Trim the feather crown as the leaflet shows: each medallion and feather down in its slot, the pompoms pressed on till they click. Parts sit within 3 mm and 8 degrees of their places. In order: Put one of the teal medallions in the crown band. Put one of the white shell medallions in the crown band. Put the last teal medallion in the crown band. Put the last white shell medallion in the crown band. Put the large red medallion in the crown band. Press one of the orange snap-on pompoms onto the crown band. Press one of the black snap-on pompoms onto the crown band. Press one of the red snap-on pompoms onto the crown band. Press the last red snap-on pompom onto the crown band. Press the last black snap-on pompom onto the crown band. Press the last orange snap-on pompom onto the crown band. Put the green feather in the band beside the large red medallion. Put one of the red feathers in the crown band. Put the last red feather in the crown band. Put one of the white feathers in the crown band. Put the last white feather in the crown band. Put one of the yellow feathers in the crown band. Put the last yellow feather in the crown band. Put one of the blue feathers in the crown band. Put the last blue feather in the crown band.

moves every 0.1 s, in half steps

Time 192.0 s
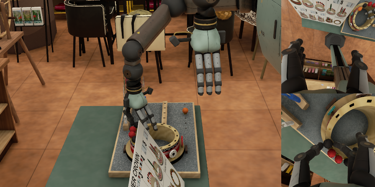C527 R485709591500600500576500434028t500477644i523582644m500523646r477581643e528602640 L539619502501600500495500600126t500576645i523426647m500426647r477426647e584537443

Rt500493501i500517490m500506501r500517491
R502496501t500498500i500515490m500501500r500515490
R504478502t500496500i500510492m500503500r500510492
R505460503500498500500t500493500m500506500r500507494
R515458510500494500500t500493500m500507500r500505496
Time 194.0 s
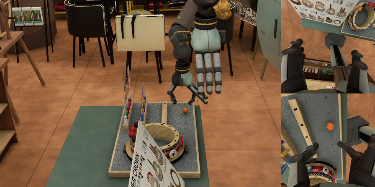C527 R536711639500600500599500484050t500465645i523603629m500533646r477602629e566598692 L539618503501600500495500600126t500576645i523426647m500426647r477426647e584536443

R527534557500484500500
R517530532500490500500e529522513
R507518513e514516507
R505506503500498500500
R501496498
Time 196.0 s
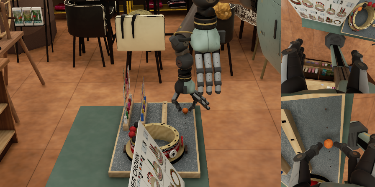C527 R540725648500600500600500492027t500477645i523603629m500521646r477602629e571604694 L539619503501600500495500600126t500576645i523426647m500426647r477426647e584537443

Rt500507498i500498502m500490497r500498502
R503500499t500515494i500495504m500477490r500495505
Rt500523489i500494505m500465482r500494505
Rt500524489i500494505m500465481r500494505
Rt500522490i500494505m500468484r500494505
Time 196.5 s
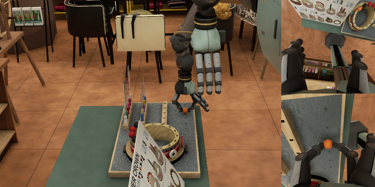C527 R540725648500600500600500492018t500481644i523598633m500517645r477598634e571604694 L539619503501600500495500600126t500576645i523426647m500426647r477426647e584537443

Rt500516494i500493505m500477490r500494505
R503496499t500510497i500493505m500485495r500493505
R501480498500504500500i500493504
R497462492500508500500i500493504m500484494
R490452472500518500500i500493504r500498501
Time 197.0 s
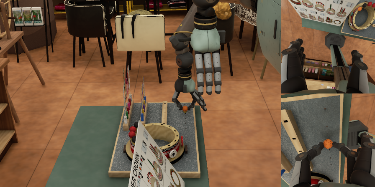C527 R539722647500600500599500489019t500481644i523587640m500517646r477589640e572603695 L539619503501600500495500600126t500576645i523426647m500426647r477426647e584537443

R480450451500526500500i500493504r500498501
R471452435502532501500i500493503r500498501
R467454424502534501500t500513495m500480492r500497502e432486458
R465454421501536498500t500516493i500497501m500476489r500497502e429484454
R464454422501536498500t500518492m500473487
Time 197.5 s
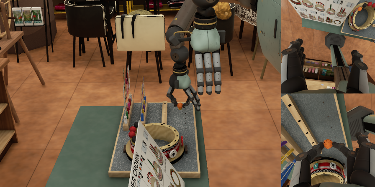C527 R531709630500600500592500461018t500481644i523578645m500517646r477585642e559600687 L539619503501600500495500600126t500576645i523426647m500426647r477426647e584536443

R461460428500536500500t500521491m500470485r500499500
R457464430500534500500t500523490m500466482
R452470437500534500500t500524489m500465481
R444474439500532500500t500523489m500465480r500497501
R438480445500532500500r500496502
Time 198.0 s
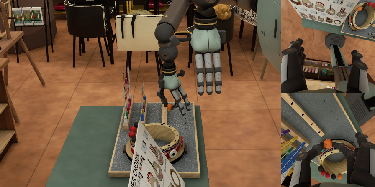C527 R518700612500600500575500434017t500482644i523578645m500517646r477583643e544598673 L539619503501600500495500600126t500576645i523426647m500426647r477426647e584536443

R436486451500532500500t500521490m500468483r500495502
R428492456500532500500t500515494i500498501m500476489r500495502
R422496459502534501500t500509497i500497501m500484494r500495502e462498435
R430502466502530501500i500499501r500497501
R443506470499526502500r500499500
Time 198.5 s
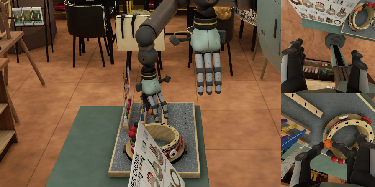C527 R498699600501600500551500414019t500481644i523576646m500517646r477576646e534598656 L539619503501600500495500600126t500576645i523426647m500426647r477426647e584536443

R466516482499518502500t500512496i500501500m500482493r500501500
R483520493499510502500t500511496m500484494
R496512500
R502502501
hold
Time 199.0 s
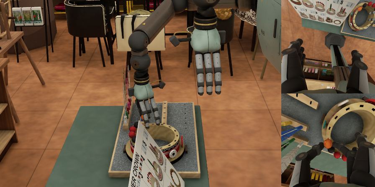C527 R493702597500600500543500410019t500481644i523577646m500517646r477578645e532601652 L539619503501600500495500600126t500576645i523426647m500426647r477426647e584536443

hold
hold
hold
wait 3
R497506501502502501500
R496514500
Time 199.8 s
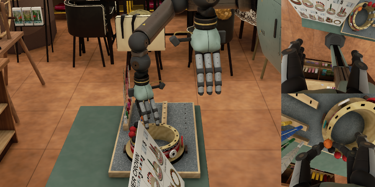C527 R492704597500600500543501410019t500481644i523577646m500517646r477577645e532601651 L539619503501600500495500600126t500576645i523426647m500426647r477426647e584536443

R498516499
R500512500
R502510501
R502508501
R503506499
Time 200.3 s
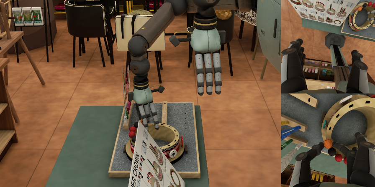C527 R492707597500600501543501410019t500481644i523577646m500517646r477577645e531603650 L539619503501600500495500600126t500576645i523426647m500426647r477426647e584536443

R503506499
R504508500t500512496i500501499m500482493
R504510502t500514494m500478490
Rt500517493m500475488
R504508500500498500500t500520491m500472486
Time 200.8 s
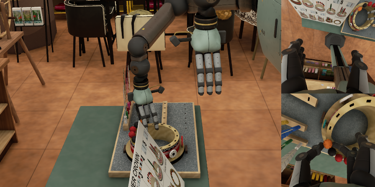C527 R492707597499600501543501410018t500481644i523578645m500516645r477577645e531604650 L539619502501600500495500600126t500576645i523426647m500426647r477426647e584536443

Rt500522490m500469484
R506508501500500500500t500524489m500466482
hold
R504506500
R504494502
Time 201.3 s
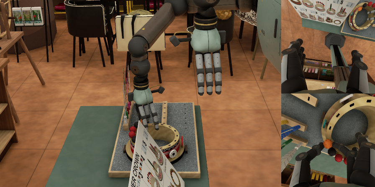C527 R492707597499600501543501410017t500481644i523578645m500516645r477577645e531604650 L539619503501600500495500600126t500576645i523426647m500426647r477426647e584536443

R505482503
R504474502t500521490i500499501m500469484
R503474499498500499500t500515494i500498501m500477490r500498500
R502482501t500510497i500497501m500485495r500498501
Ri500499500r500499500
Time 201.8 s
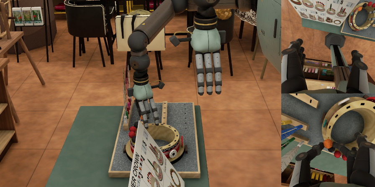C527 R492702597500600500543500410018t500481644i523575646m500517646r477576646e532601651 L539619503501600500495500600126t500576645i523426647m500426647r477426647e584536443

Rt500510496r500501500
Ri500502500m500484494
R503500499
R503506499
R504514497502500501500
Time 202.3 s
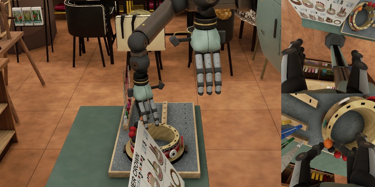C527 R492703597500600500543500410018t500481644i523578646m500517646r477577646e532602651 L539619503501600500495500600126t500576645i523426647m500426647r477426647e584536443

R503516499
R501512498
R502510501
R502508501
R502506501
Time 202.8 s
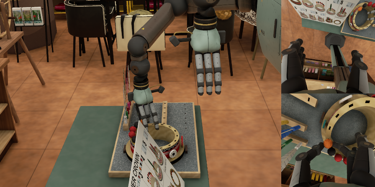C527 R492707597500600501543501410018t500481644i523577646m500517646r477577646e531604650 L539619503501600500495500600126t500576645i523426647m500426647r477426647e584536443

R503506499
R503506499
R502506501
Rt500511496i500500499m500482493r500501499
Rt500514495m500478491
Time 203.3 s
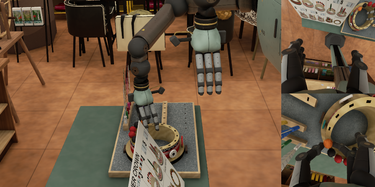C527 R492708597499600501543501410018t500481644i523577646m500517646r477577645e531605649 L539619503501600500495500600126t500576645i523426647m500426647r477426647e584536443

Rt500516493m500475488
Rt500519492m500471486
R502504501t500522490m500467482
R502508501t500523489m500466481
R502514501t500524489m500465481
R502518501
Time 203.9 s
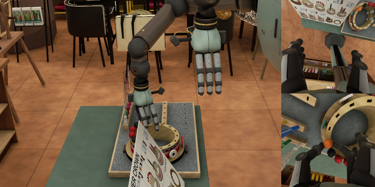C527 R492708597499600501543501410016t500482644i523577645m500516645r477578645e531605649 L539619502501600500495500600126t500576645i523426647m500426647r477426647e584536443

R504522502
hold
hold
R504512502
R504506502
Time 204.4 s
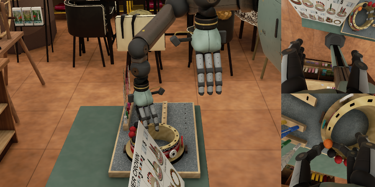C527 R492709597499600501543501410016t500483643i523577645m500516645r477578645e531605649 L539619502501600500495500600126t500576645i523426647m500426647r477426647e584536443

R504500502e498494499
R504494502
R504494502
hold
Rt500518492i500499501m500472486r500499501
